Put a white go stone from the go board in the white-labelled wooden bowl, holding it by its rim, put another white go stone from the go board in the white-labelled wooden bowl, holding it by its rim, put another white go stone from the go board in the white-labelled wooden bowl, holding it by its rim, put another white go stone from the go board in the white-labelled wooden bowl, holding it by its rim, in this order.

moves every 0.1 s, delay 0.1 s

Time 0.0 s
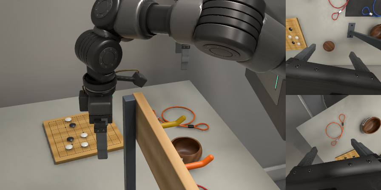C531 R532642544500600500508500400110e534551603 L481638435500600500508500400110e538558409

hold
L500500503
L500500508
L500500518
L499500529
L499500540
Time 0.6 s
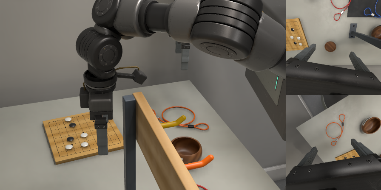C531 R532642543500600500508500400110e534551603 L481638440500600500508500400110e537558411

L499500548
L499499548e492499533
L499499544
L499500533
L500500522
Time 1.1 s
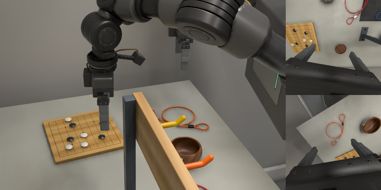C531 R532642544500600500508500400110e534551603 L480638462500600500508500400110e532559426

L500500511
hold
hold
L500500500
B503500506
B510500521
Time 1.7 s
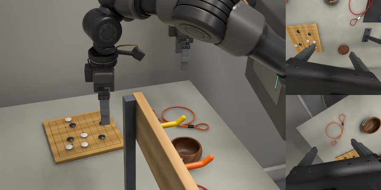C531 R532642544500600500508500400110e534551603 L480638466500600500508500400110e531559430

R499500499 L499500498 B519501540
B525501552
B525501553
B520501543
B512500526
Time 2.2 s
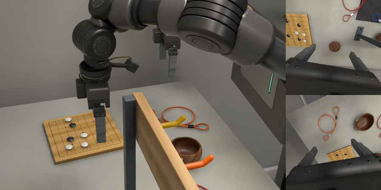C531 R519642530500600500521500402110e513551590 L477639446500600500521500402110e533559417

hold
L502498504
R501500502
hold
hold
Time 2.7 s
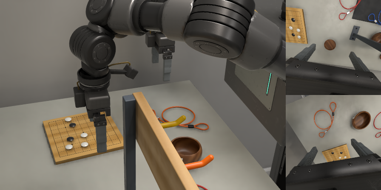C531 R516641525500600500525500403110e506551584 L478638440500600500525500403110e534559413

hold
hold
hold
hold
hold
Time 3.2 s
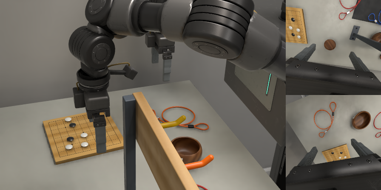C531 R515642525500600500525500403110e506551584 L477638440500600500525500403110e534559413

R494502500500503500460
R487504501500506500460
R475508502500509500460
R463511503500512500460
R453515504500514500460
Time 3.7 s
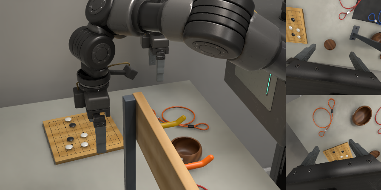C531 R510643525500600500518500402089e505553585 L477638440500600500525500403110e534559413

R448517505500514500460e488517501
R446517505500514501500
R446517504500514501500
R446517504500514501500
R445517504500514501500
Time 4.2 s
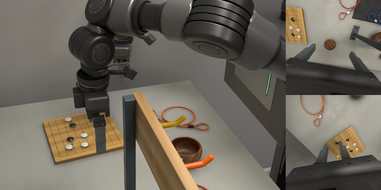C531 R485651527501600500494500400035e498563585 L477638440500600500525500403110e534559413

R444517505500514501500
R446517504500513501500e489512480
R447519504500513501500e491507474
R449522503501514501500e491509470
R454530503500514501500e488520474
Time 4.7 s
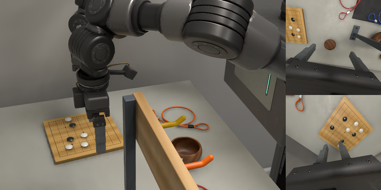C531 R458660529501600500470500404035e492570577 L477638440500600500525500403110e534559413

R461538502500514501500e485531478
R474543502500514501500
R486543501500513501500
R495533500500511501500
R498521499500508501500
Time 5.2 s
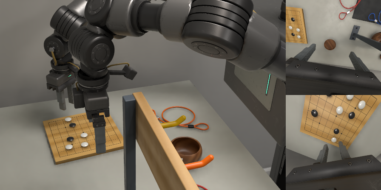C531 R441679530501600500448501414035e486584567 L477638440500600500525500403110e534559413

R500509499
R500503499500502501500
hold
hold
hold
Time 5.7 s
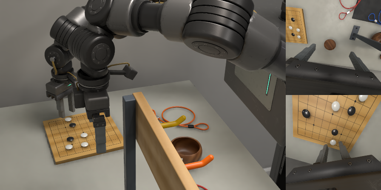C531 R441685530500600500442500419035e485588566 L477638440500600500525500403110e534559413

R501504500
R501510501
R501514501
R500514501
R500510500
R500506499
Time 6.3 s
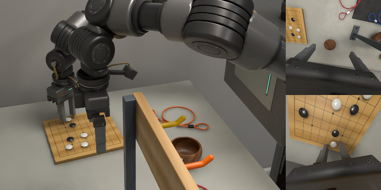C531 R441689530500600500442500419035e484591566 L477638440500600500525500403110e534559413

hold
hold
hold
R500500501500500500481
hold
hold
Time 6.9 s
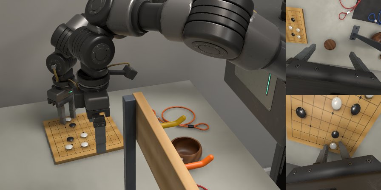C531 R441691530500600500442500419035e484593566 L477638440500600500525500403110e534559413

hold
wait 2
R501496500
R501490500
R505481497500498500500
R513472492500496500500
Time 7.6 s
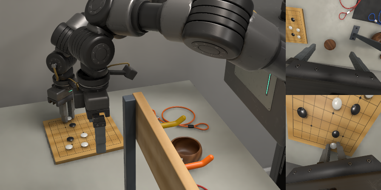C531 R441689530500600500442500419021e484591567 L477638440500600500525500403110e534559413

R526470486500492500500
R539476480500489500500
R548485475500487499500
R552492473500486499500
R552496472500486499500
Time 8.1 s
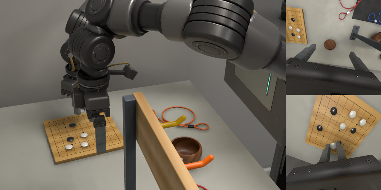C531 R455678523499600500454500411021e487580569 L477638440500600500525500403110e534559413

R553499472500486499500
R552500473500487499500
R552501473500487500500
R553501472500486500500
R553501472500486499500e504493469
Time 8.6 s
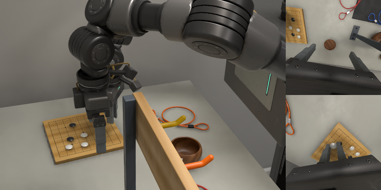C531 R482677509500600500476500403021e488577563 L477638440500600500525500403110e534559413

R552500472500486499500
R552500472500486499500
R552501473500486500500
R552501473500486500500
R550500473500486499500
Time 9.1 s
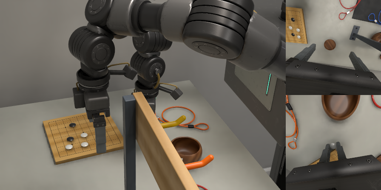C531 R508677496500600500501500400021e491574545 L477638440500600500525500403110e534559413

R547500475500486499500
R538500480500488499500
R526501487499491500500
R514500493499494500500
R506500497
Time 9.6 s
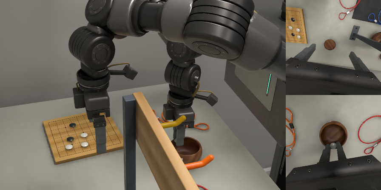C531 R529677485500600500522500403021e498574526 L477638439500600500525500403110e534559413

Re503497498
R500500500
hold
R500501501
R500507501
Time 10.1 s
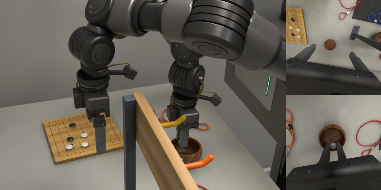C531 R531677484500600500525500403021e499573525 L477638439500600500525500403110e534559413

R500514501
R501525501
R500531501
R501528500
R500519500500500500510
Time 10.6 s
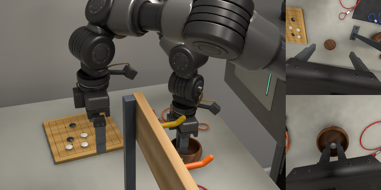C531 R531686485500600500525500403021e497581522 L477638440500600500525500403110e534559413

R500510500500500500506
hold
hold
hold
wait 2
R500493500
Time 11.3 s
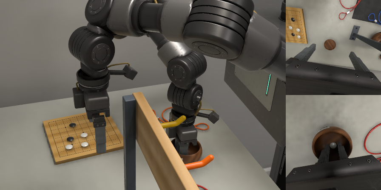C531 R531692485500600500525500403027e496586520 L477638440500600500525500403110e534559413

R500485500
R500473500
R498466501500500500507
R484468503500501500500e502471522
R467477507500503500500
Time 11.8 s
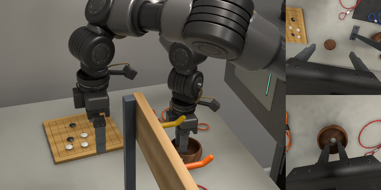C531 R530680485500600500525500403032e498578524 L477638439500600500525500403110e534559413

R453488509500505500500
R448496510501506499500
R445500510501507500500
R446500510500507500500
R446500510500507501500
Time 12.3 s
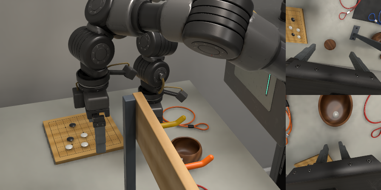C531 R506676489500600500515500401034e493574539 L477638440500600500525500403110e534559413

R446500511500507501500
R446500510500507501500e496503512
R446501510500507500500e496505509
R446503510500507500500e496508504
R448507510500507501500e497508498
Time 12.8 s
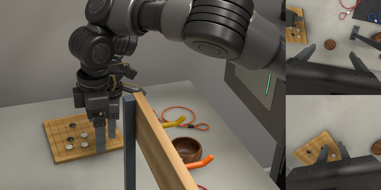C531 R478676494501600500503500400034e490576547 L477638440500600500525500403110e534559413

R453512509500507501500e499506491
R461516507500507501500e500507487
R476517504500506501500e499509490
R489514501500504501500
R497508500
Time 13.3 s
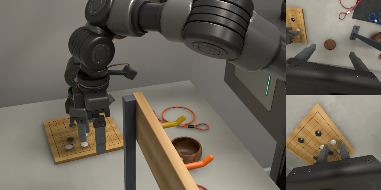C531 R459683497500600500492500400034e489581543 L477638439500600500525500403110e534559413

hold
hold
hold
hold
R501505500
R501510501
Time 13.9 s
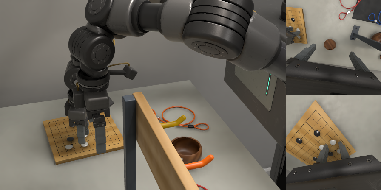C531 R459684497500600500491500400034e489582543 L477638440500600500525500403110e534559413

R501514501
R500514500500501500500
R500511500
R500506500
hold
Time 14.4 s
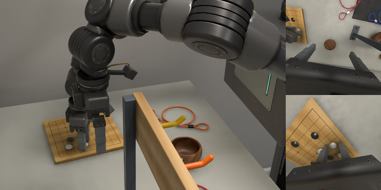C531 R459690497500600500490500400034e488586542 L477638440500600500525500403110e534559413

hold
R500500500500500500482
hold
hold
hold
hold
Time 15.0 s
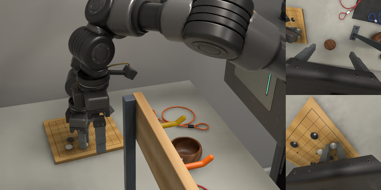C531 R459691497500600500490500400021e488587542 L477638440500600500525500403110e534559413

hold
R501499500500500500495
R501493500
R502486500
R510476499500498500500
R522469497500497500500
R537472494500495500500
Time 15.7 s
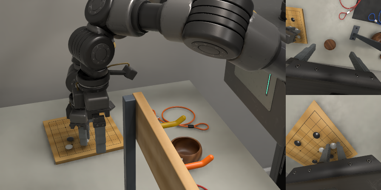C531 R460686497500600500491500400021e488583543 L477638440500600500525500403110e534559413

R550480492500494499500
R557490491500493499500
R559495491500493499500
R559499491500493500500
R559500491500493500500
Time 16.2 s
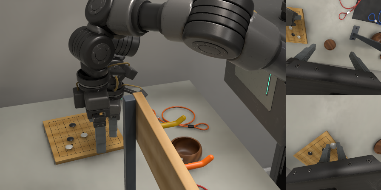C531 R484677493500600500501500400021e492572545 L477638440500600500525500403110e534559413

R559501490500493499500
R560501490500493499500e510493476
R560501491500493499500
R559500491500493500500
R555500491500493500500
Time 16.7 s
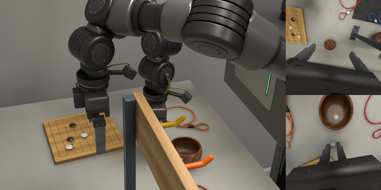C531 R514677489500600500514500401021e497569535 L477638440500600500525500403110e534559413

R549501492500493499500
R536501495500494499500
R523500497500495499500
R510500499
R504500500
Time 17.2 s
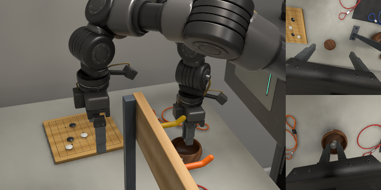C531 R536677486500600500524500403021e503568522 L477638439500600500525500403110e534559413

hold
hold
R500507500e502502495
R500515500e500509491
R500525500e498520487
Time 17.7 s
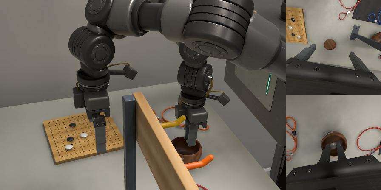C531 R537679486500600500525500403021e504569521 L477638440500600500525500403110e534559413

R500531499e494528487
R500528500e495526489
R500519500500500501510e496518492
R500509500500500501506e499509495
R500504500
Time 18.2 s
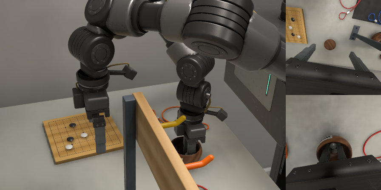C531 R537691486500600500525500403021e502579515 L477638440500600500525500403110e534559413

hold
hold
hold
hold
hold
R500493500
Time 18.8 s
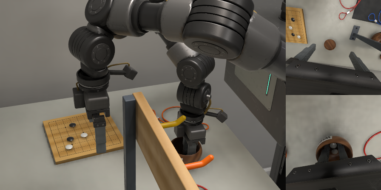C531 R537692486500600500525500403027e502580515 L477638440500600500525500403110e534559413

R500484500
R500473500
R498466502500500500507
R484468506500502500500
R468476510500504500500
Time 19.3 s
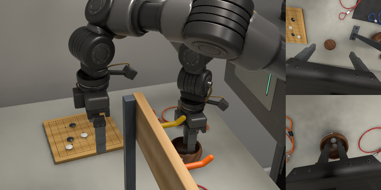C531 R536680486500600500525500403027e503572519 L477638439500600500525500403110e534559413

R455488513500506499500e487491540
R450496515500508499500
R448500516500509500500
R448500516501510501500
R448500516501510501500
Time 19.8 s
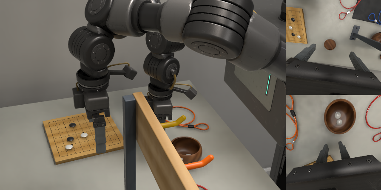C531 R512676493500600500512500401034e496568538 L477638440500600500525500403110e534559413

R449500516500509500500
R448500516500509500500
R448500516500509500500e495504519
R448500516500509501500
R448501515500509501500
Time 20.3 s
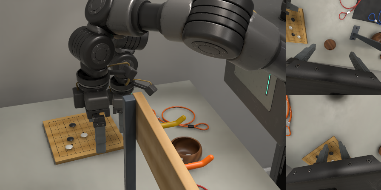C531 R486676501501600500496500400034e492571551 L477638440500600500525500403110e534559413

R449504515500510501500
R449507515500510500500
R455513514500509500500
R463516512500509501500
R477517507500507501500
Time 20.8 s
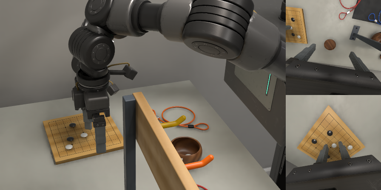C531 R461680507501600500480500402034e489577555 L477638440500600500525500403110e534559413

R489514503500505501500
R497508500500503501500
hold
hold
hold
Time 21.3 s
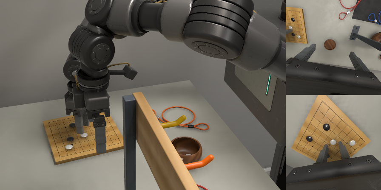C531 R457684509500600500473500404034e487582554 L477638440500600500525500403110e534559413

R501505500
R501510500
R501514501
R500514500
R501511500
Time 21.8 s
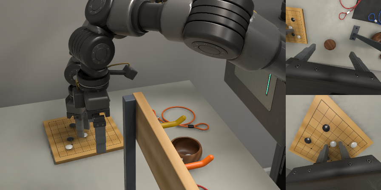C531 R457688509500600500473500404034e486584554 L477638440500600500525500403110e534559413

R501506500
hold
hold
R500500500500500500482
hold
hold
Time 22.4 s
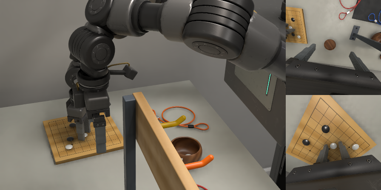C531 R457691509500600500473500404034e486587554 L477638440500600500525500403110e534559413

hold
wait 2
R500499500
R500494500
R501486500
R508476498500498500500
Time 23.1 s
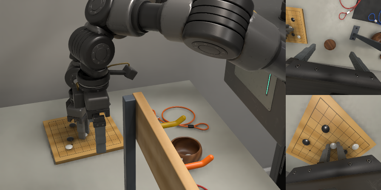C531 R457690509500600500473500404021e486586554 L477638440500600500525500403110e534559413

R518471494500496500500
R532473489500494500500
R543480486500492500500
R549488485500491499500
R551494484500490499500e507486490
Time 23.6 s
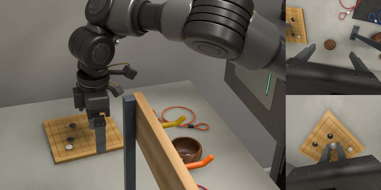C531 R468678505499600500481500402021e489576555 L477638440500600500525500403110e534559413

R551498483500490499500
R552499483500491500500
R552500483500491499500
R551501483500491499500
R551501483500491499500
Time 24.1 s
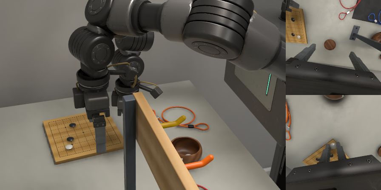C531 R494677497500600500497500400021e492571548 L477638440500600500525500403110e534559413

R551501484500491500500
R552500484500490500500e513495465
R551500484500490500500e515495464
R547500485500491499500e516496465
R541501487500491499500e515499469
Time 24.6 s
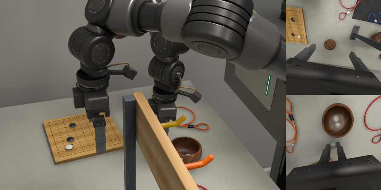C531 R520677490499600500514500401021e498569532 L477638440500600500525500403110e534559413

R530501491500492499500
R518500494500494500500
R508500497
hold
hold
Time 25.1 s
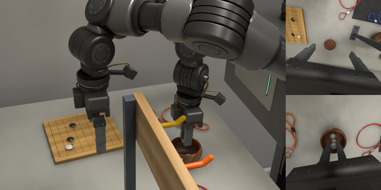C531 R534677485500600500525500403021e503568522 L477638440500600500525500403110e534559413

hold
R500506500
R500514500
R500523500
R500527500
R500523501
